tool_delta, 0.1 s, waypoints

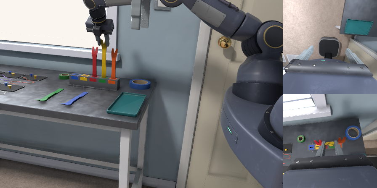R -168 122 1035, 8 81 58, 98 4 -18, 29. L -1 15 584, 0 100 0, 18 0 98, 110. Camera 344, 2 33 94, 100 -7 0

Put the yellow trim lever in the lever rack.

R500500500500500500491 L500500500500500500500
